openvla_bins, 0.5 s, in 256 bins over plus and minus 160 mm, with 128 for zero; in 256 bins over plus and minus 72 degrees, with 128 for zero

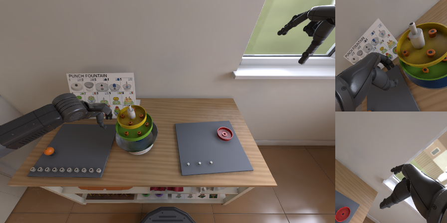R 385 -205 415, -4 37 93, -17 -92 35, 96, tips 15 -12 123, 24 106 124, 6 106 126, -10 41 66, -21 39 60. L -287 47 635, 0 69 72, -4 72 -69, 38, tips 15 -20 124, 24 -73 125, 6 -73 126, -10 -40 66, -21 -40 59. Base. Head 0 46. Camera 1462, 0 -69 -72

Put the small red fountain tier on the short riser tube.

121 190 203 118 122 116 253 128 128 128 128 128 128 128 128 128 128 128 128 128 128 128 115 152 149 128 126 125 102 128 128 128 128 128 128 128 128 128 128 128 128 128 128 128 128 128 128 128 128
